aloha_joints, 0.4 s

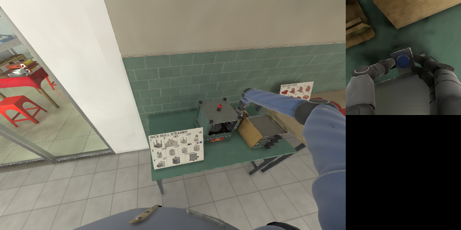R joints 76 37 -105 50 -65 6 -66, 918 -504 100, 0 1 -100, -99 14 0, 44, tips 0 -34 177, 15 33 178, -15 32 178. Torso joints 897. Base. Camera 140 -1 975, 70 7 -72, 10 -100 -1
[1.328, 0.648, -1.830, 0.874, -1.127, 0.106, -1.156, 0.29, 0.000, -0.034, 0.177, 0.015, 0.033, 0.178, -0.015, 0.032, 0.178, 0.897, 0.000, 0.000, 0.000]

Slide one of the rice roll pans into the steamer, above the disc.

[1.394, 0.666, -1.902, 0.938, -1.127, 0.139, -1.437, 0.29, 0.000, -0.034, 0.177, 0.015, 0.033, 0.178, -0.015, 0.033, 0.178, 0.897, 0.000, 0.000, 0.000]
